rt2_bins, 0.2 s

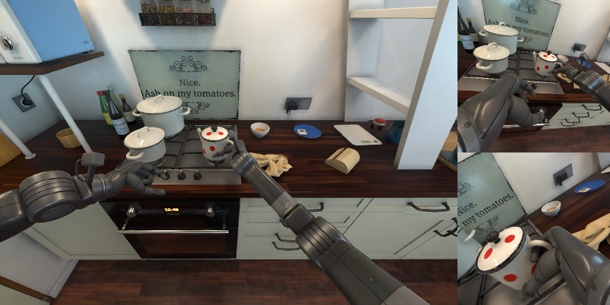R 711 18 94, 58 67 -47, 75 -66 -1, 48, tips 12 -28 116, 20 32 100, 6 38 105, -12 91 122, -27 92 108. L 412 195 185, 15 -73 -67, -98 -20 0, 25, tips 16 -19 124, 15 -75 125, 7 -43 74, -10 -41 66, -21 -39 60. Base. Head 0 38. Camera 80 3 561, 79 0 -62, 0 -100 0

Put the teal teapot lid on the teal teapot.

0 131 124 128 126 128 139 128 128 128 128 128 128 128 128 128 128 128 128 128 128 128 128 128 128 128 128 128 128 186 128 128 128 128 128 128 128 128 128 128 128 128 128 128 128 128 128 128 128 128
